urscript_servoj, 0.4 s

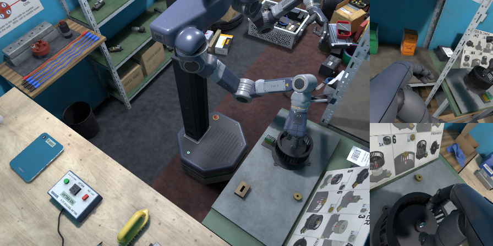R joints -28 50 23 80 -58 -106 56, 563 -208 1038, 5 0 -100, 31 -95 2, 42, tips 15 19 124, 24 76 125, 6 76 125, -10 41 58, -22 40 53. L joints 77 43 -39 112 93 -94 32, 403 248 1156, -2 -82 -57, -100 2 1, 80, tips 15 1 125, 24 -94 125, 6 -94 125, -10 -40 66, -21 -39 59. Torso joints 639. Base. Camera 635 -886 2060, -40 41 -82, 80 59 -10
servoj([-0.4938, 0.8733, 0.3974, 1.3958, -1.0148, -1.8532, 0.9797]) # right
rq_move(144) # right
set_thumb([0.015, 0.019, 0.124]) # right
set_index([0.024, 0.076, 0.125]) # right
set_middle([0.006, 0.076, 0.125]) # right
set_ring([-0.010, 0.041, 0.058]) # right
set_little([-0.022, 0.040, 0.053]) # right
servoj([1.3503, 0.7424, -0.6879, 1.9496, 1.6161, -1.6455, 0.5623]) # left
rq_move(42) # left
set_thumb([0.015, 0.001, 0.125]) # left
set_index([0.024, -0.094, 0.125]) # left
set_middle([0.006, -0.094, 0.125]) # left
set_ring([-0.010, -0.040, 0.066]) # left
set_little([-0.021, -0.039, 0.059]) # left
set_torso([0.639])
set_base([0.000, 0.000, 0.0000])

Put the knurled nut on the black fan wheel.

servoj([-0.3340, 0.9969, 0.4094, 1.2462, -0.9944, -1.7700, 0.8925]) # right
rq_move(133) # right
set_thumb([0.015, 0.017, 0.125]) # right
set_index([0.024, 0.078, 0.126]) # right
set_middle([0.006, 0.077, 0.125]) # right
set_ring([-0.010, 0.041, 0.063]) # right
set_little([-0.021, 0.039, 0.059]) # right
set_thumb([0.015, 0.001, 0.124]) # left
set_middle([0.006, -0.095, 0.125]) # left
set_base([0.000, 0.000, 0.0001])
